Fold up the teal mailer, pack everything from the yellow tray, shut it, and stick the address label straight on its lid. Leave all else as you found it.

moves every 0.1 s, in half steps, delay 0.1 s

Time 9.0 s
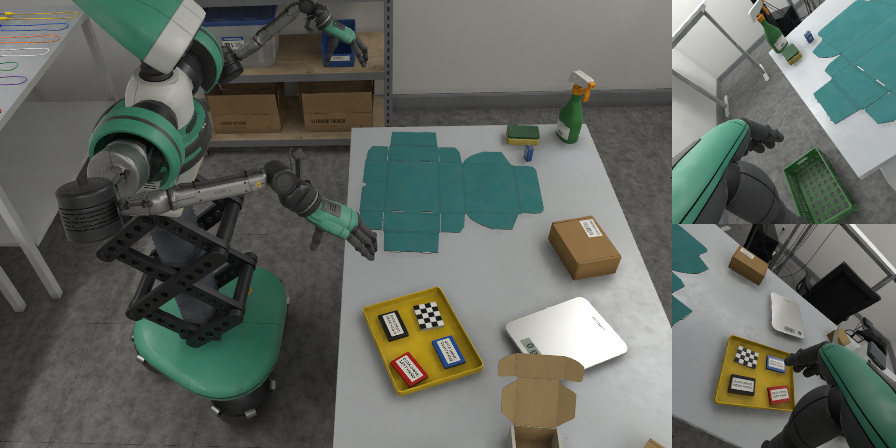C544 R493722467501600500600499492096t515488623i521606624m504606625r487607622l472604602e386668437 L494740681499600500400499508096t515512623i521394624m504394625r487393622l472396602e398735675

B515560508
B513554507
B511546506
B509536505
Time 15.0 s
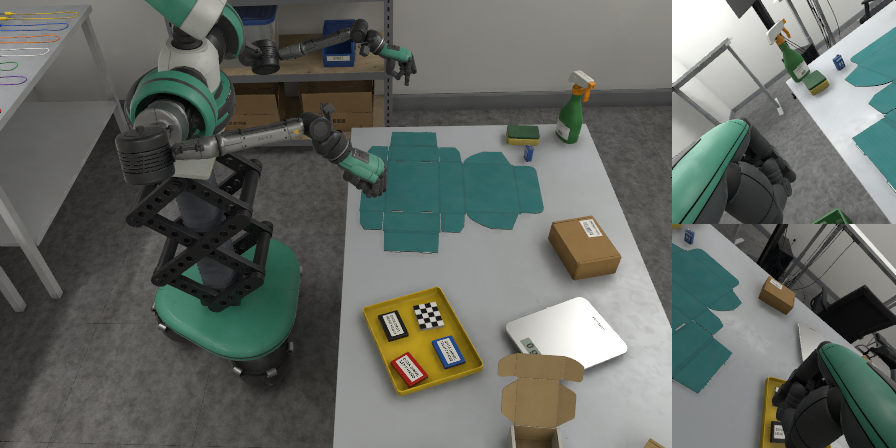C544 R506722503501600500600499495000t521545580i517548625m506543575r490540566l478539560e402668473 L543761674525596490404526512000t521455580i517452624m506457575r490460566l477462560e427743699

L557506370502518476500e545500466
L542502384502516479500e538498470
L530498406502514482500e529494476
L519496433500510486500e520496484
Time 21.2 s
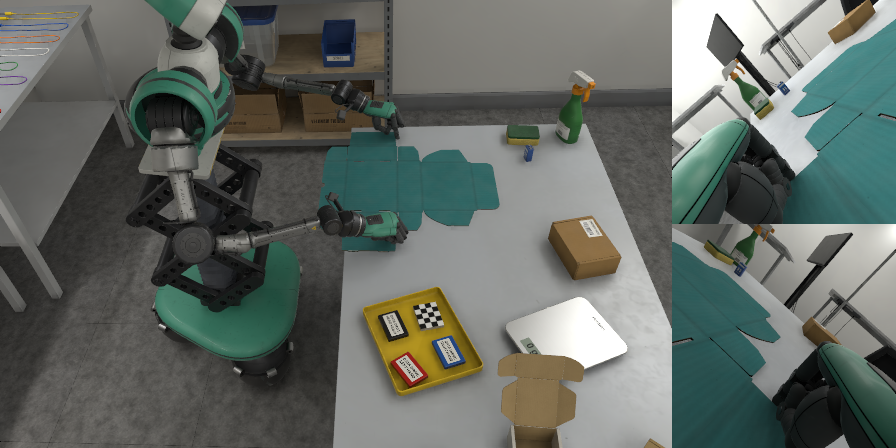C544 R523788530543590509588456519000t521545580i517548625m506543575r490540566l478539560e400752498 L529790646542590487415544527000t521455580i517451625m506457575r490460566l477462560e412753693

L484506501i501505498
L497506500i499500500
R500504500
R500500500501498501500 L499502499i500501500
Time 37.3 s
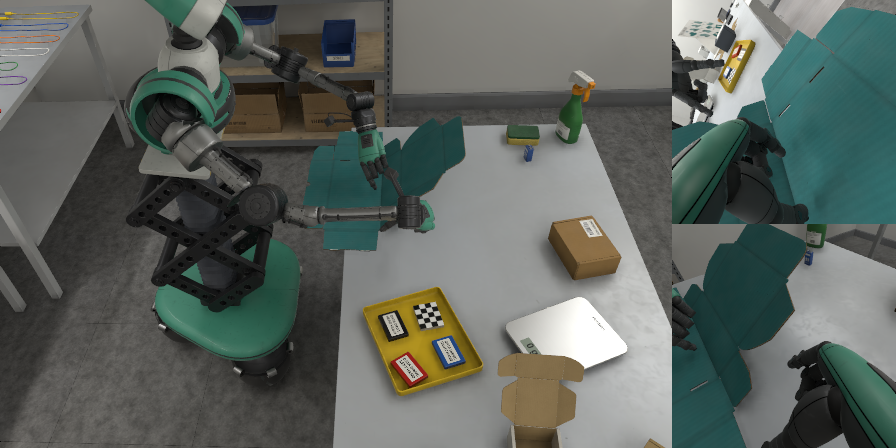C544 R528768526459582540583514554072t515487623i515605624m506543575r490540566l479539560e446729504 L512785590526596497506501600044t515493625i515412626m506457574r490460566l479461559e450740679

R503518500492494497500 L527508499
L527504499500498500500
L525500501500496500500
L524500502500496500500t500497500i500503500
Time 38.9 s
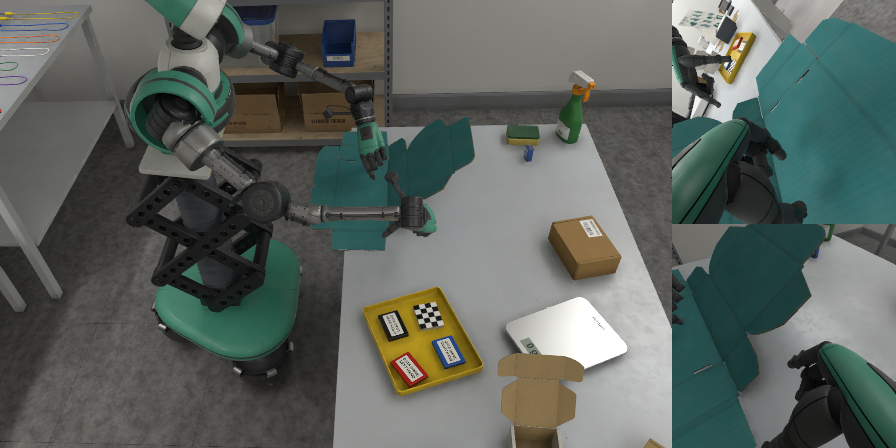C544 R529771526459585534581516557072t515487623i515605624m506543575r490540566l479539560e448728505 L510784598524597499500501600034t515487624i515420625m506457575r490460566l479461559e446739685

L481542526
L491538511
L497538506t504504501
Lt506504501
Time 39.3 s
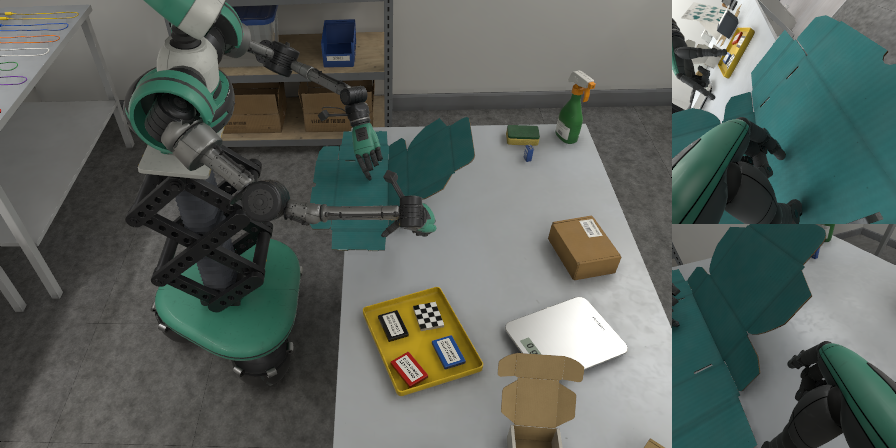C544 R528771526460585534581515557072t515487623i515605624m506543575r490540566l479539560e448728505 L507788602522597499496502600031t511484623i514420625m506457575r490460566l479461559e443740689

Lt507504501i502500500
L498538507t508505501
Lt508505502
Lt509506502i502500501
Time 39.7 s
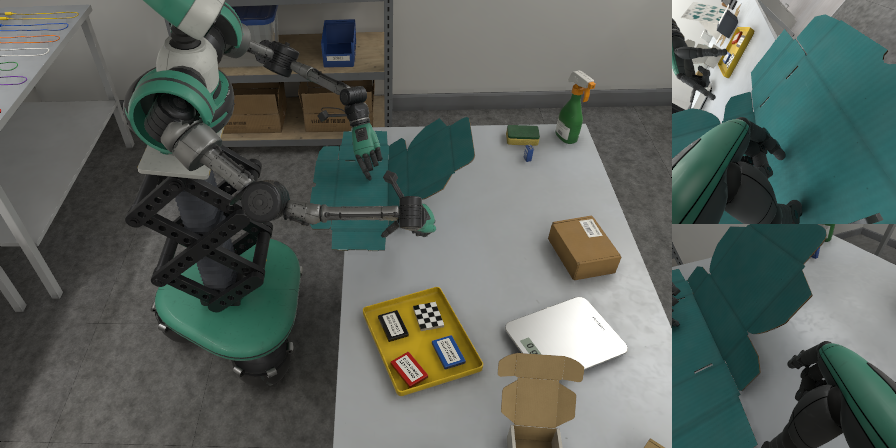C544 R528771526460585534581515557072t515487623i515605624m506543575r490540566l479539560e448728505 L507788602523597499496502600031t511484623i514420625m506457575r490460566l479461559e443740689

Lt510506502
Lt511507502i503500501
R507502499
R508504500 Lt512507501
Lt512508501
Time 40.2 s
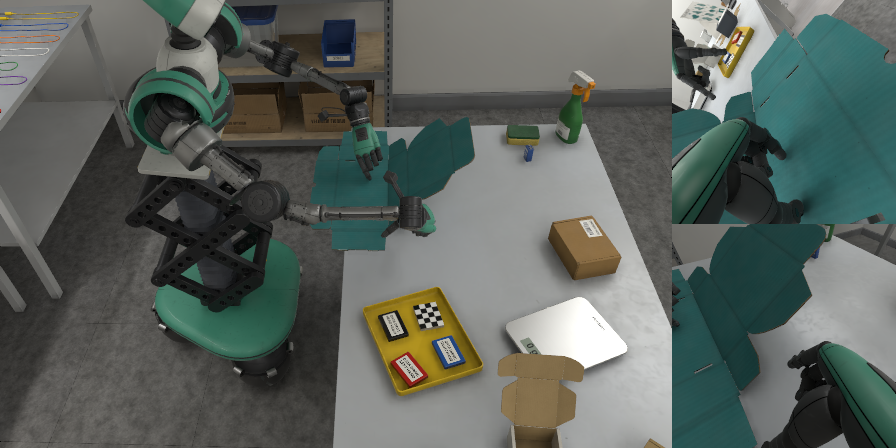C544 R529771526460585534581515557072t515487623i515605624m506543575r490540566l479539560e448728505 L507787602523597500496501600031t512484624i515420625m506457575r490460566l479461559e443740689

hold
Lt512508500
Lt513509500
R494516508 Li501499500
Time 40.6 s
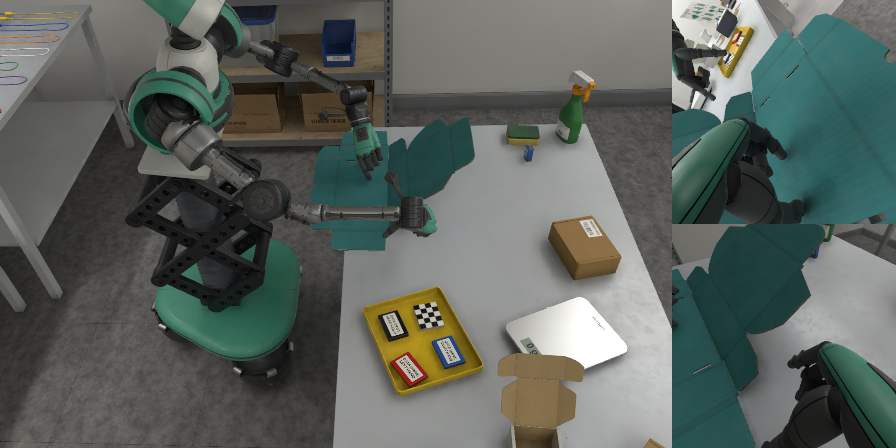C544 R529772526460585534581515557072t515487623i515605624m506543575r490540566l479539560e449727506 L508787602523597499496501600031t513485624i516420625m506457575r490460566l479461559e443740688

R478544523 Lt514509501
R466560534 Lt514509501
R465550544
R466526546500500497500 Lt515510501
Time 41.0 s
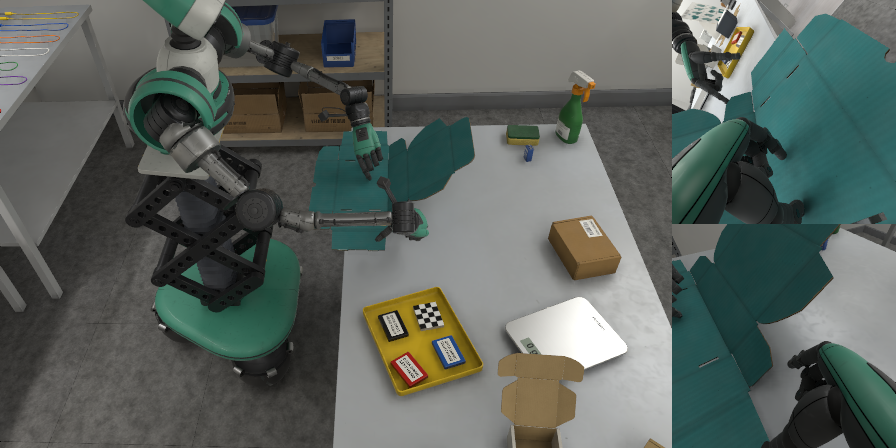C544 R524780530460585534581516557072t515487623i515605624m506543575r490540566l479539560e444733505 L508787602523597499497501600032t513485624i516420625m506457575r490460566l479461559e443740688

R463502543497498491500 Li500498501
R459484535495496483500 Lt516510501
R451476532494492476500 Lt516511500
R451476535494490470500
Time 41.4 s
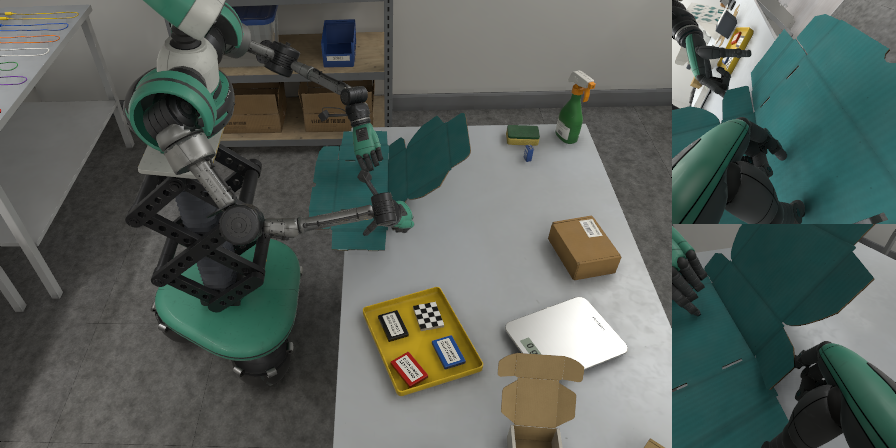C544 R516780538467589531581510558072t515487623i514606623m506543575r490540566l479539560e433741501 L508787602523597499497501600032t513485625i516421626m506457575r490460566l479461559e443740688

R457482545493488469500 Lt517511500i500497500
R473490556491490467500i501500500 Lt517511500
R494496563491490470500 Li500496500
R515504563491492473500i502500500 Lt518511500
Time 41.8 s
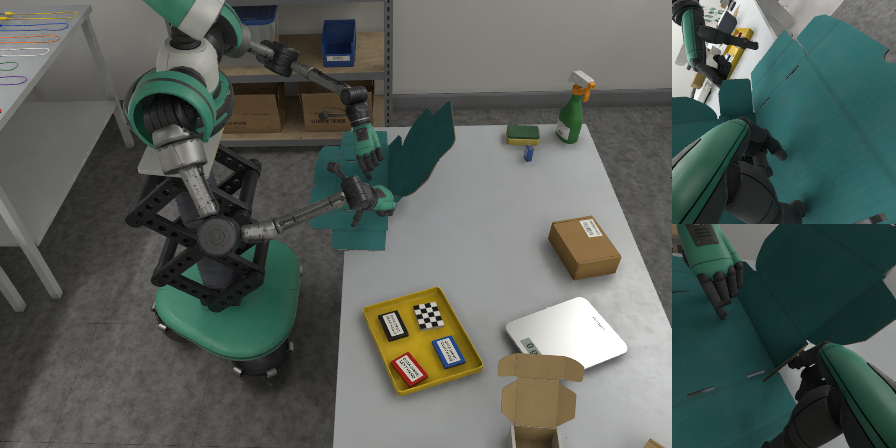C544 R508776547487596524578495563071t515487623i514605624m506543575r490540566l479539560e419745495 L508787602523597499497501600032t513486624i515421625m506457575r490460566l479461559e443740688

R536512559492494477500
R546526552491496478500i502504499 Lt518512499i499496500
R548540545492496480500i501506498 Lt519512499
R537540534495498486500i501506498 Li499495500
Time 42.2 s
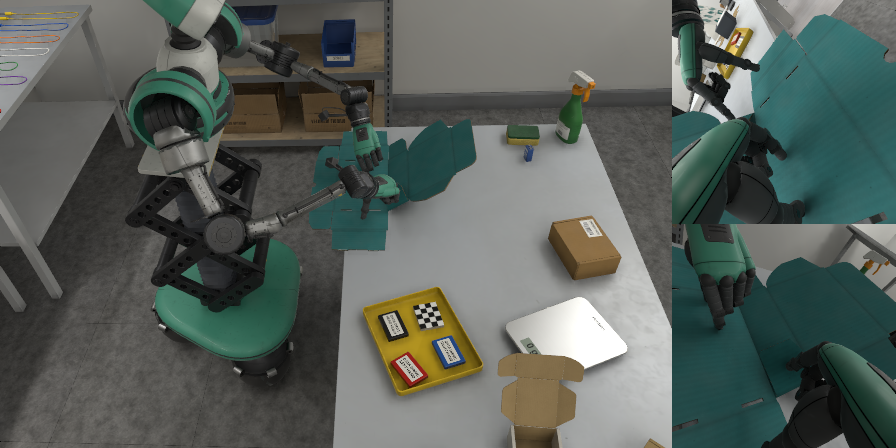C544 R516780558502598517574487566070t515487623i516602625m506543575r490540566l479539560e421748500 L508787602523597499497501600033t514486624i515421625m506457575r490460566l479461559e443740688

Ri500505498
R508508503499500499500 Lt519511500
hold
hold
Ri499504498
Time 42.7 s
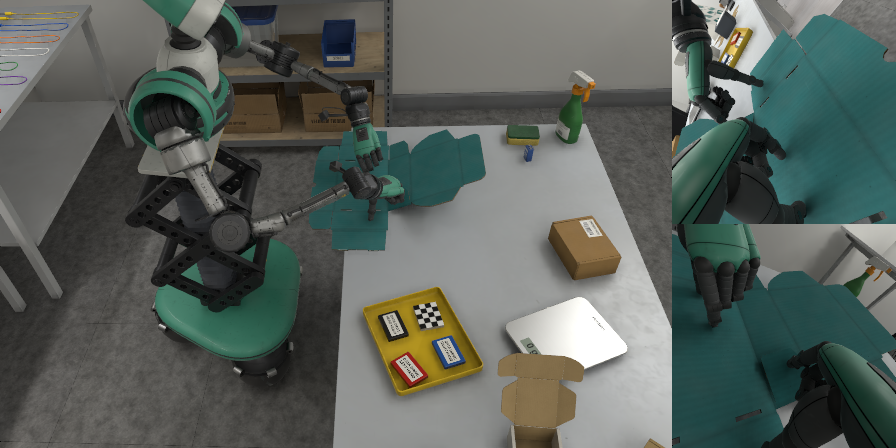C544 R519783561507599516572484567072t515487623i516605624m506543575r490540566l479539560e423750504 L508787602523597500497501600034t515487624i515419625m506457575r490460566l479461559e443740688

R502484490501502504500 Li500496501
R495454472505504511500 Lt518511501
R503434453509508516500i499504498 Li500497501
R519438444511514515500i499503499 Lt516509500
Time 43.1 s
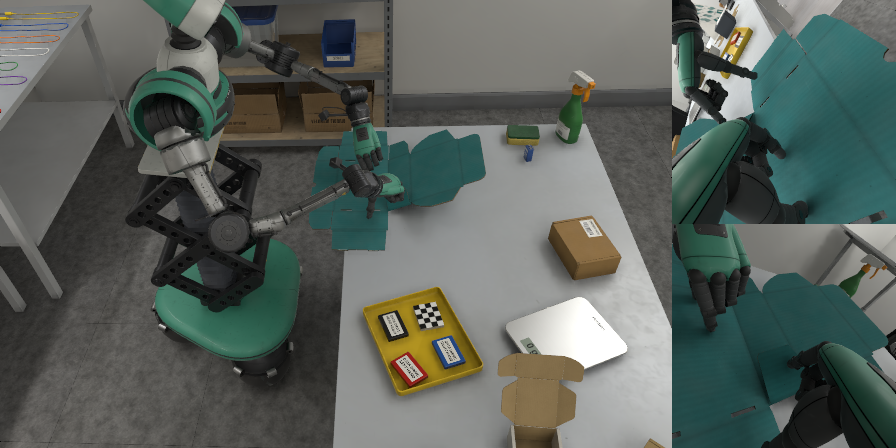C544 R518777557503598518574486566072t515487623i516605624m506543575r490540566l479539560e423748502 L508787602523597500497501600037t517488624i515417626m506457575r490460566l479461559e443740688

R540460443512520510500i500501499 Lt515508500i500501500
R557484447513526502500i500501500
R564510457511526498500i500499500 Lt514507500i501501499
R562536470510522496500 Lt513506500i501502499
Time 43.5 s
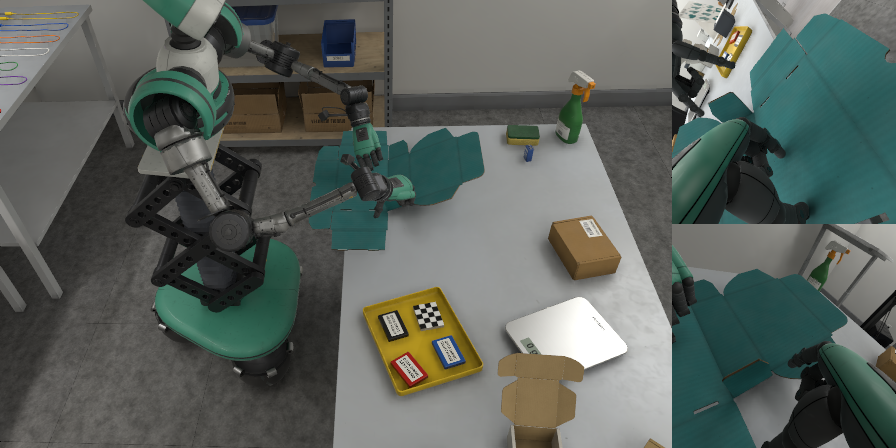C544 R526770546502596527584484552072t515487623i515606623m506543575r490540566l479539560e426745500 L507787602523597501497500600037t517489625i514417626m506457575r490460566l479461559e443740688

R554558482506514497500
R544576492 Lt512505500i501502500
R524550499499502499500 Li501503500
R499494501 Lt511504500
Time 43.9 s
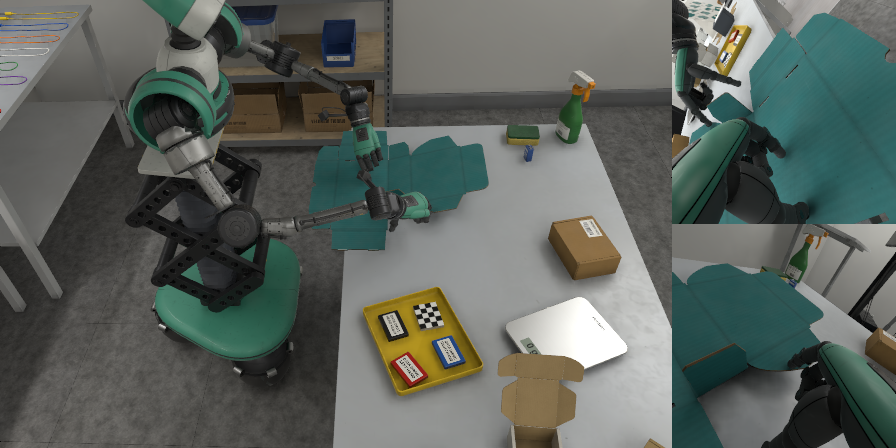C544 R536782542505595531587481545072t515487623i515605623m506543575r490540566l479539560e430746505 L507787602523597501497500600037t517489625i515417625m506457575r490460566l479461559e443739688

R480448502 Lt510504500
R473432503 Lt510503500i500504500
R479446504 Lt509503500
R490474504 Lt509502501i500505500
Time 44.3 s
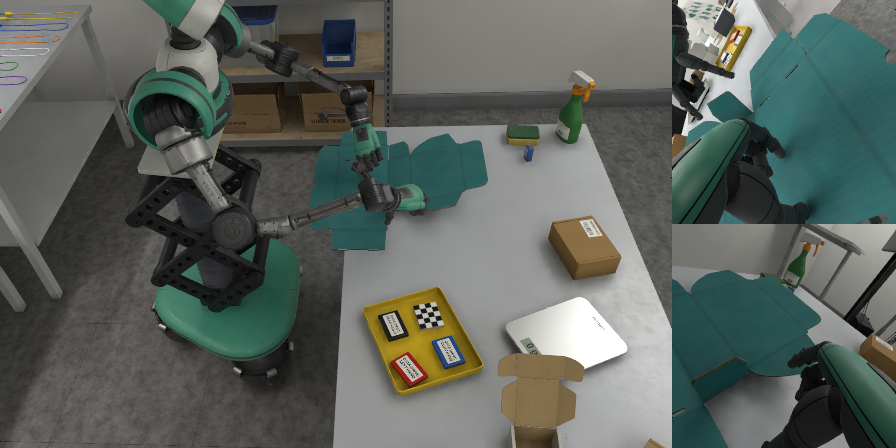C544 R531771543506595530587480544072t515487623i515605623m506543575r490540566l479539560e428746502 L507787602523597501497500600037t516489624i515418625m506457575r490460566l479461559e443740688

Li501505500
R504502502 Lt509501501
Li501505500
Lt509500501
hold
Lt509499501
hold
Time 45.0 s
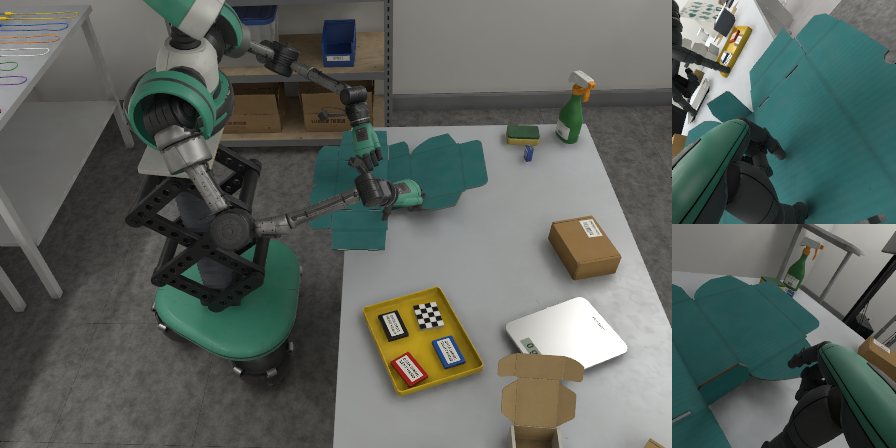C544 R530769543506595530587481544072t515487623i515605623m506543575r490540566l479539560e427745501 L507787602523597501496500600035t515488624i515420625m506457575r490460566l479461559e443740688

Li502504501
hold
R494502500500498500500t500503501i500490502 Lt508499501
R458498496500492497500t500509501i500484501 Lt508498500
R417496490502486493500t500511501i500483495
R396494488503482492500t500511500i500486489 Lt507498500
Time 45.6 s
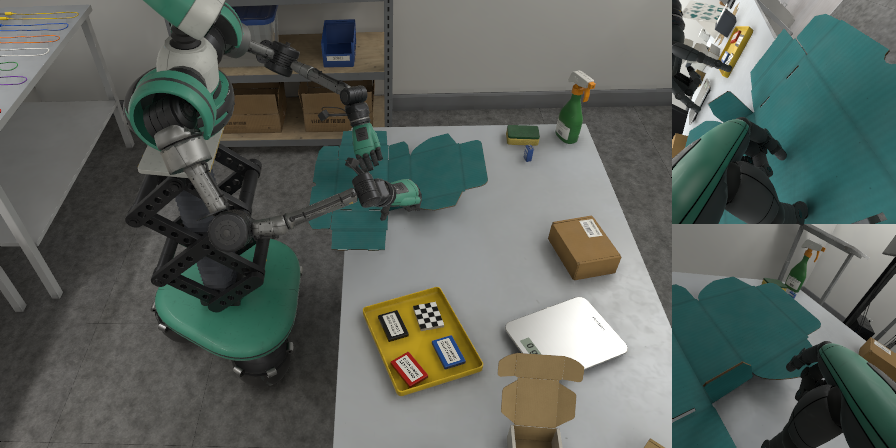C544 R527769542506595530586480546064t515491624i515596625m506543575r490540566l479539560e424745499 L507787602522597500496501600034t516488625i515420626m506457575r490460566l479461559e443740688

R393492488503480492500t501509498i501489484 Li501503500
R394492489502480493500t501511492i500496492
R394492489502480493500t501513484i500497494 Lt507497501
R396492491504480493500t501513493i500497501m500500499l500500499
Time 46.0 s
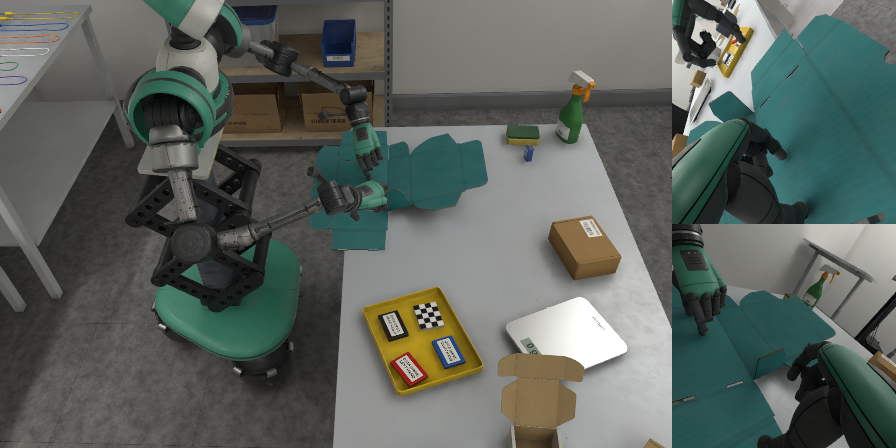C544 R505767540509594532578473556041t516505622i516579610m506543575r490540566l479539560e404744490 L507787602523597500496501600035t515488624i515420626m506457575r490460566l479461559e443740689

R397492492504480493500t500514500i502488494m500500497r500501498l501501498 Li501503499
R404498502504482493500t499499500i500500499m501500500r500501500l501500500 Lt507497501
R416508518504486493500t499499497i500501500m500500501
R433522543507492490500t500495492i499507501r500500501l500500501 Lt507496501
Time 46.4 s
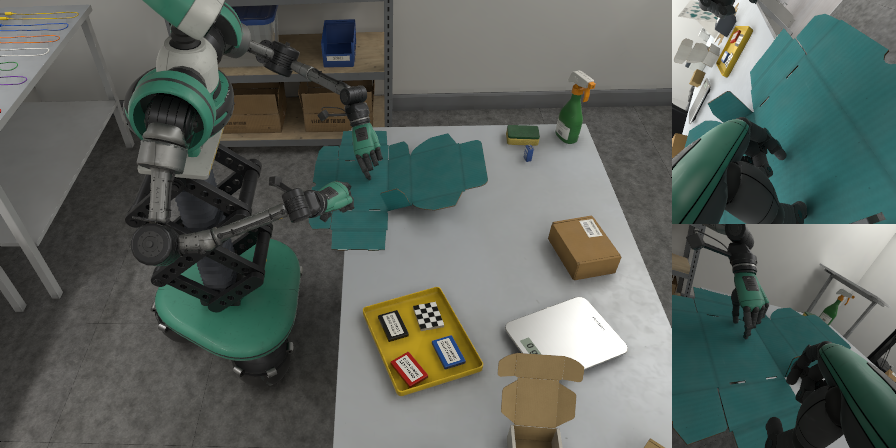C544 R483765539511593535568467565023t516520615i517572607m506543573r490540565l479539559e383741486 L507787602522597500496500600034t515487624i515420625m506457575r490460566l479461559e443740688

R451536565509498489500
R463546584512504489500
R470550591513506491500 Li501502500
R473554594512506489500 Lt507497500
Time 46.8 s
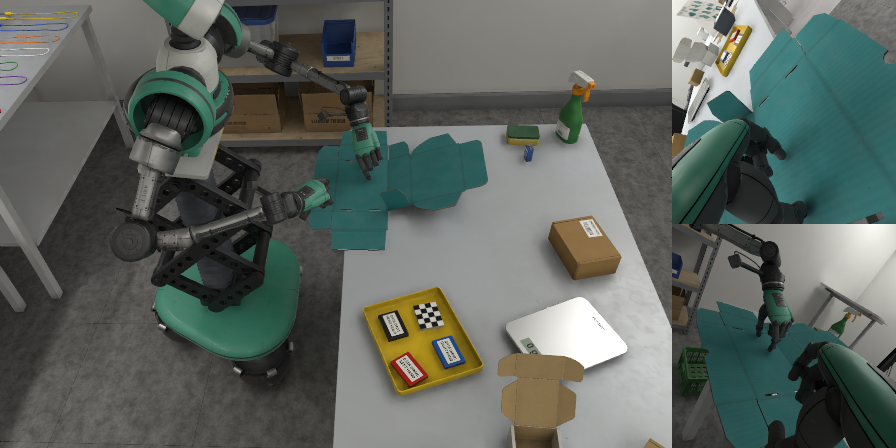C544 R472771551518589541564458564031t516515608i516579608m506543574r490540566l479539560e369744495 L507787602522597501496500600033t515487625i515420625m506457575r490460566l479461559e443740688

R476558591510506490500
R482564586507504493500 Li501502501
R490566575506504495500e487526556
R504560560
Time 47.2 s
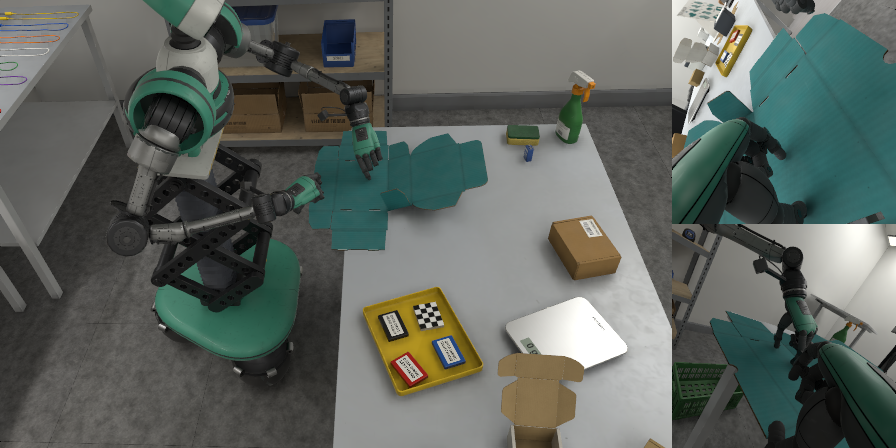C544 R466782569526585547563449558031t516515607i516579608m506543574r490540566l479539560e362749506 L507787602523597501496500600034t515487624i515420625m506457575r490460566l479461559e443740688

R515548546
R527528526
R534508512
R534488504501498501500 Li501501500
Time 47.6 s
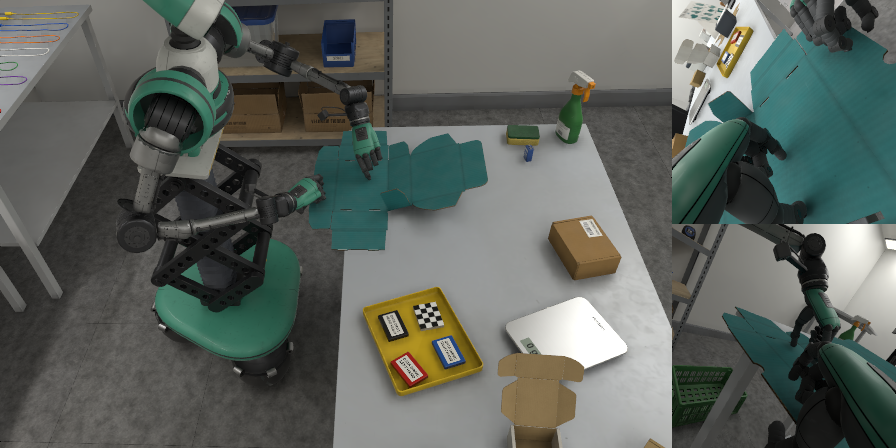C544 R468792579528583548563447557031t516515607i516579608m506543574r490540566l479539560e364754514 L507787602523597500496501600033t515487624i515420626m506457575r490460566l479461559e443740689

R527472502503496500500 Lt507496501
R521458499504496499500
R520450498506496497500t499501500
R527446497507494499500
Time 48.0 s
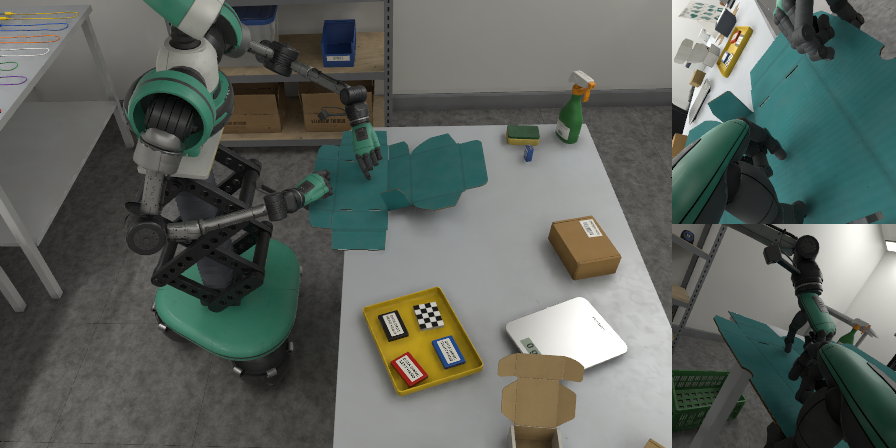C544 R473787580527583550562446557033t517513608i516579608m506543574r490540566l479539560e369756513 L507787602523597500496501600033t515487624i515420625m506457575r490460566l479461559e443740689

R537448498507492499500
R545454499507492499500t497503499e547514497
R552464498507492499500t496504498
R560474496507492499500
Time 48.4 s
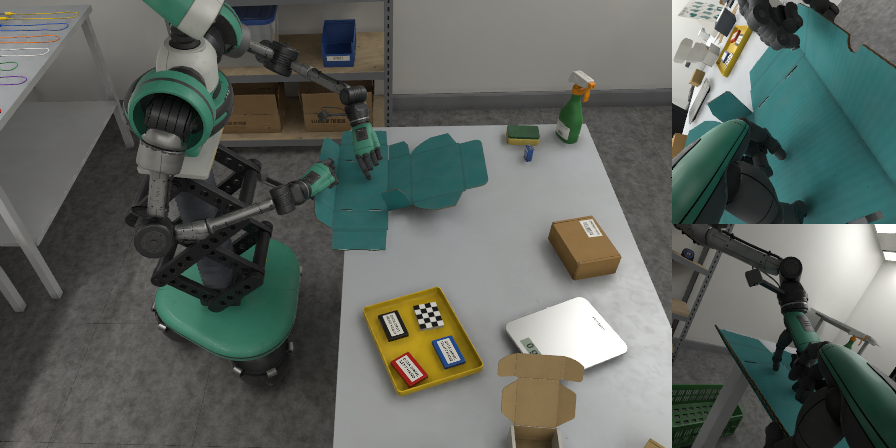C544 R478777580526580555558442557033t518513608i516579608m506543574r490540566l479539560e375757511 L507787602523597501496500600033t515486624i515420625m506457575r490460566l479461559e443740689

R562484496507492499500 Li501501500
R564496495507494499500t496503499
R564508495506494497500 Lt506497500
R562518496504496499500
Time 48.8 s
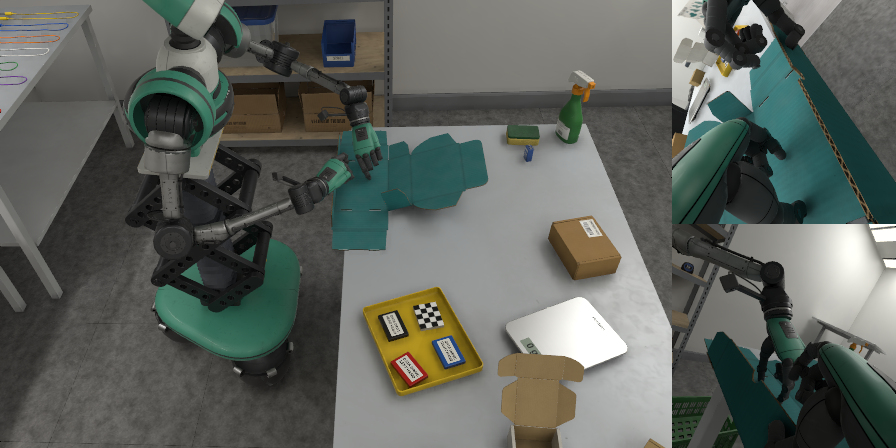C544 R488773579523577560555439557031t517515607i516579608m506543574r490540566l479539560e387760512 L507787603523597501496500600033t515486624i515420625m506457575r490460566l479461559e443740689

R557522496 Li501501501
R537518498
R518510499t497500500
Rt496500500
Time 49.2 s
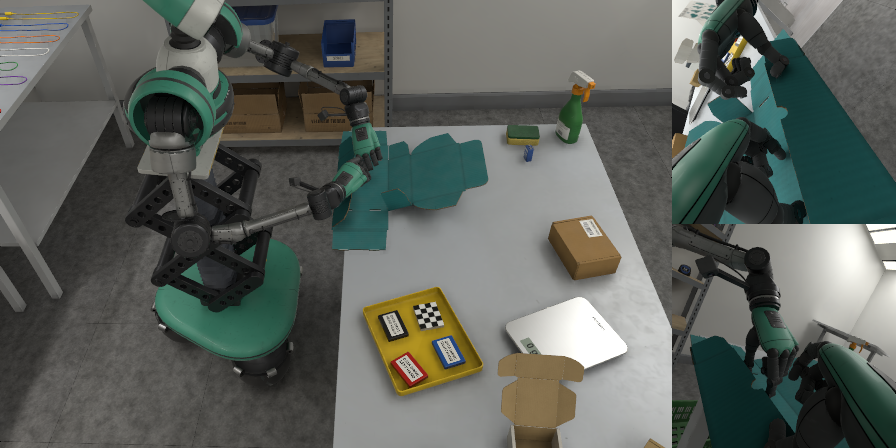C544 R497776579523575562553437557029t517517607i516579608m506543574r490540566l479539560e396761514 L507787603523597500496501600033t515486624i515420626m506457575r490460566l479461559e443740689

hold
Lt507497501
Rt495499500
Li502500500
Rt495499501
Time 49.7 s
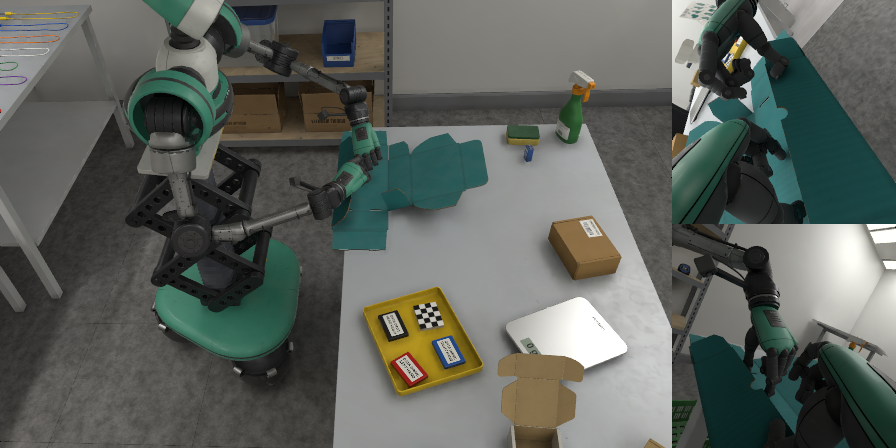C544 R497776579523575562554438557030t516516607i516579608m506543574r490540566l479539560e396761514 L507787603523597500496501600033t514486624i515420626m506457575r490460566l479461559e443740689

R510508499t495499501
hold
Li502501500
hold
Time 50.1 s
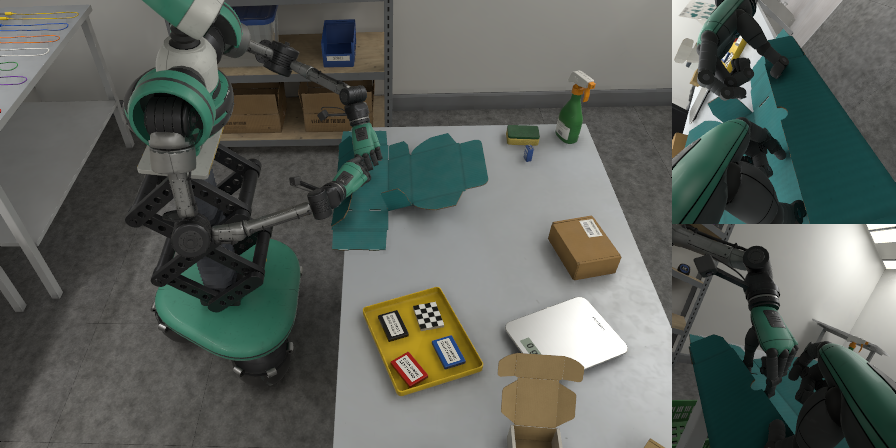C544 R498776579523575562554438557030t516516607i516579608m506543574r490540566l479539560e396761514 L507787603523597500496501600033t514486624i515419625m506457575r490460566l479461559e443740689

Rt495499501
hold
Rt494498501
Lt507498501
R503506497
R479496498
R455488496497502500500t495498500
R437488491496504501500
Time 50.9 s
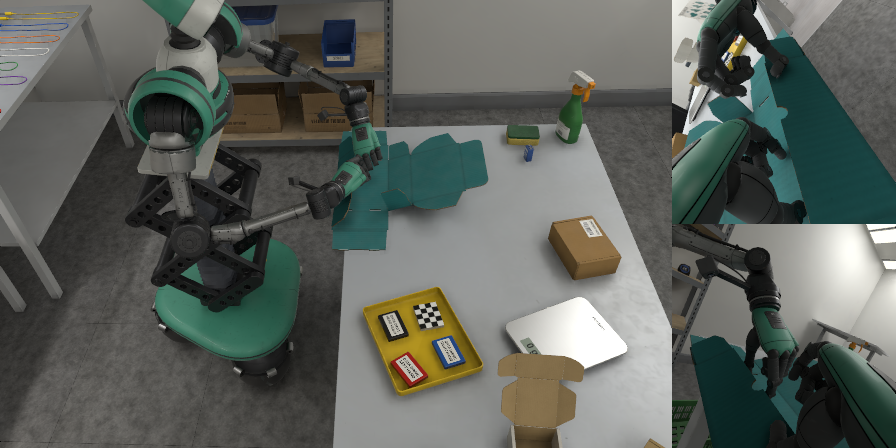C544 R496775579523576561554438557030t513516608i516579608m506543574r490540566l479539560e394761514 L507787603523597500496500600033t515486624i515420625m506457575r490460566l479461559e443740689

R433494481494504503500t498494504i499503505
R435502462493502504500t498488512i499509514
R440506444494498505500t501487515i500513516 Li501501500
R445508423493494507500t504485511i500515511e442464467
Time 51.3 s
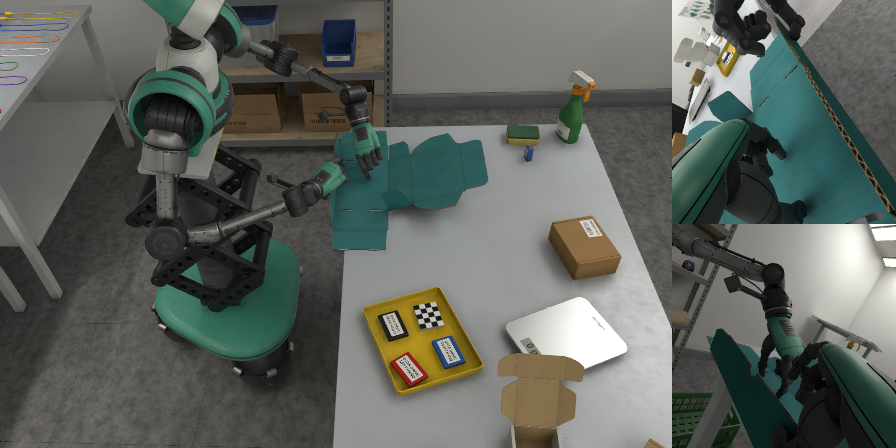C544 R482773574524578557556441558039t510509613i515583614m506543574r490540566l479539560e380757508 L507787603523597501496500600033t515486625i516420625m506457575r490460566l479461559e443740689

R448508409493492510500t502487505i500511504
R448506401493490510500t504489500i500512499
R450506396493490510500t502493499 Li500501501
R451504395491488511500t502496499
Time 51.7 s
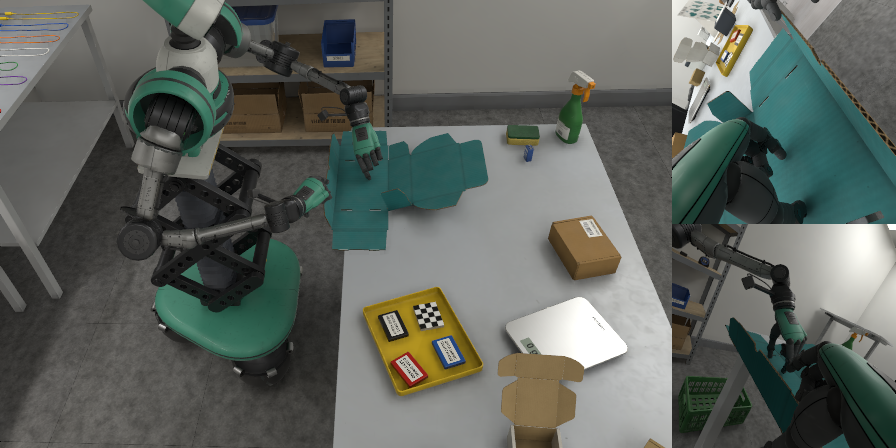C544 R470774557518582554556446563065t513492624i515601625m506543574r490540566l479539560e368749501 L507787602522597501496500600033t515486625i515420625m506457575r490460566l479461559e443740688

R457504404493490510500 Lt507498500
R474502440496492507500t500499500
Li501500500
R504502496
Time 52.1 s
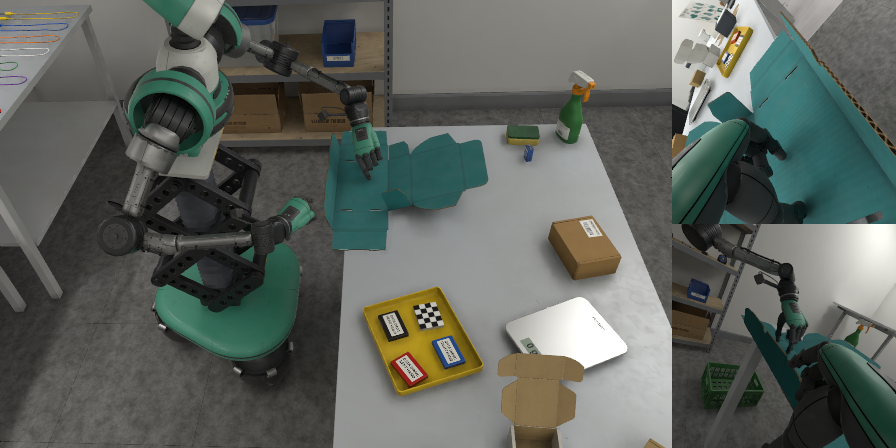C544 R460775539510585551554452569071t515488623i515606624m506543574r490540566l479539560e362742497 L507787602523597500496501600033t514487624i515421626m506457575r490460566l479461559e443740689

R507502499499500501500
R506502500 Li501500500
hold
hold
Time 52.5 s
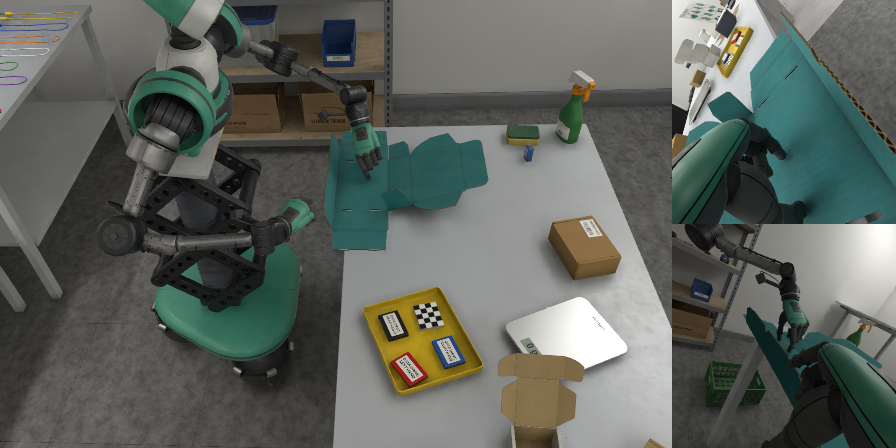C544 R460775539509586551554453570072t515488623i515606624m506543574r490540566l479539560e363742497 L507787602523597500496501600033t515487624i515420625m506457575r490460566l479461559e443740689

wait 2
Li501500501
R513518499
R527544499
R542554501499498501500 Lt508497501
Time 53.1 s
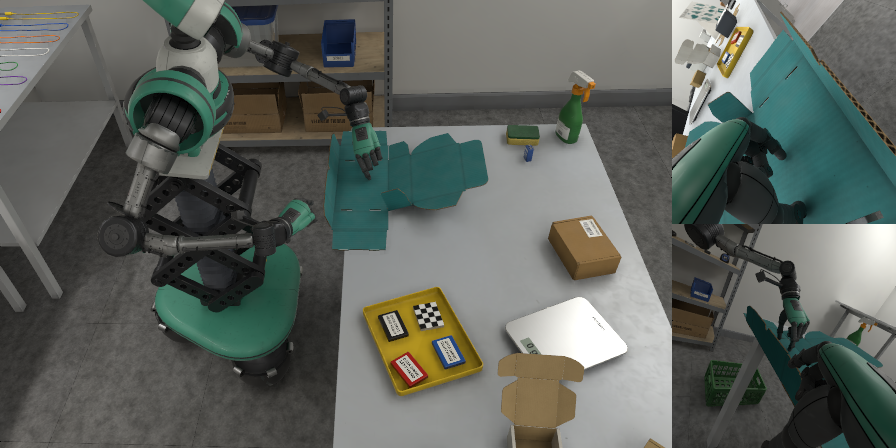C544 R461777539509586551554453570072t515488623i515606624m506543574r490540566l479539560e363743497 L507787603523597500496501600033t514487624i515420626m506457575r490460566l479461559e443740689

R554542502496496504500 Li501499500
R564520504493494507500
R569500509490494507500
R569486521488492508500
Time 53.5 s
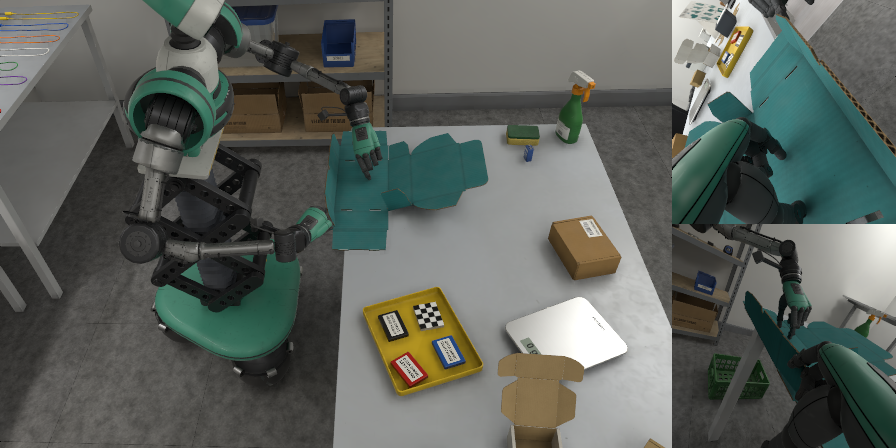C544 R471784539505587548553457573071t515488623i515605624m506543574r490540566l479539560e375746495 L507787603523597500496501600033t515486624i515420625m506457575r490460566l479461559e443740689

R561482533486490508500
R545484545486488508500
R528488556488486508500i500503499
R506490560490486507500i501503499
